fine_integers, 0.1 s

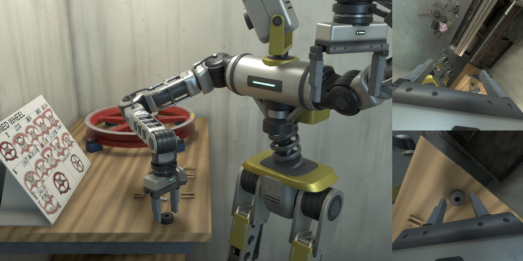R 390 -106 27, 0 0 -100, 100 8 0, 55. L 340 350 433, 0 0 -100, 89 -46 0, 110. Base. Camera 1047 701 616, -66 -68 -32, -72 70 -1
38977,-10579,2653,-21259,-23080,-43,5543,33994,35024,43270,26842,16276,-53,11000,0,0,0

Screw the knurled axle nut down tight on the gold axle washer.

38975,-10580,1753,-21258,-23090,-69,5543,33993,35023,43271,26842,16275,-53,11000,-16,0,-2
